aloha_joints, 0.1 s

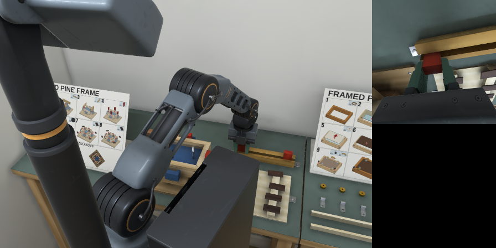R joints 96 55 78 1 45 -20, 7 -552 56, 1 -4 -100, -97 -23 0, 29. Torso joints 572. Base. Camera -335 312 882, 44 -65 -61, -85 -53 -4
[1.671, 0.955, 1.366, 0.016, 0.780, -0.348, 0.31, 0.572, 0.000, 0.000, 0.000]

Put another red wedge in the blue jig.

[1.672, 0.940, 1.372, 0.016, 0.792, -0.348, 0.00, 0.572, 0.000, 0.000, 0.000]
